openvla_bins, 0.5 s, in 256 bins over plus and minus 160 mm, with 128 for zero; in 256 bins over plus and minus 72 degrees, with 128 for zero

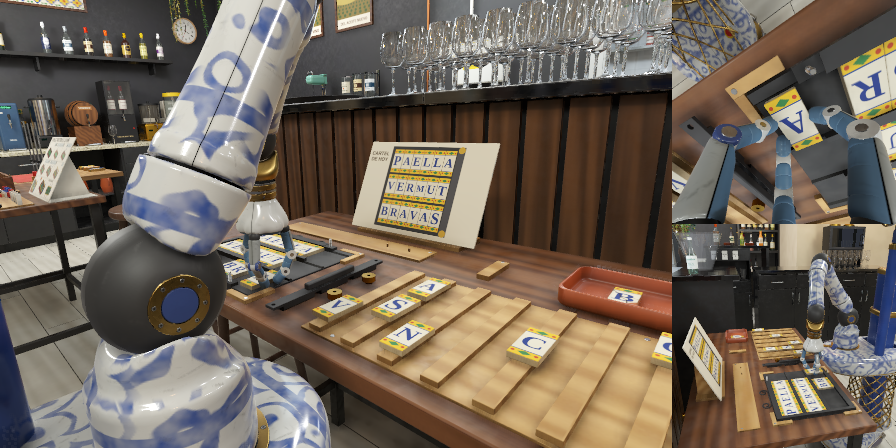R -126 98 768, 5 97 26, 24 -26 93, 32, tips 0 -16 147, 35 19 147, -14 7 147. Base. Camera 291, -4 -97 -25

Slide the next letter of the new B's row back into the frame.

128 129 128 128 128 128 89 128 128 128 157 146 129 126 126 129 128 128 128
